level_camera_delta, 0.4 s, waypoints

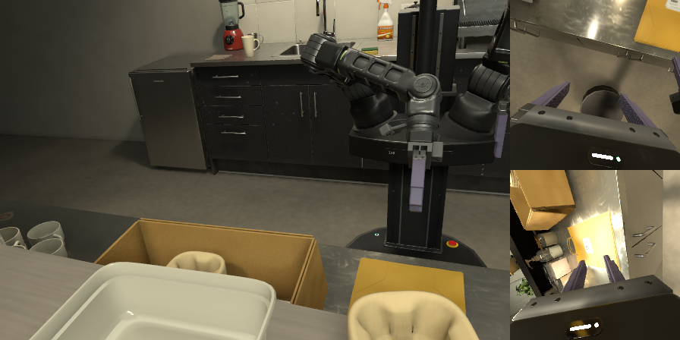R 287 475 742, -27 70 -66, 27 71 65, 40. L 535 403 783, 0 100 0, -93 0 38, 110. Camera 1433, -5 43 90, 99 11 0

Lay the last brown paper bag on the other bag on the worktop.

R500490500500500500500 L500500500500500500500
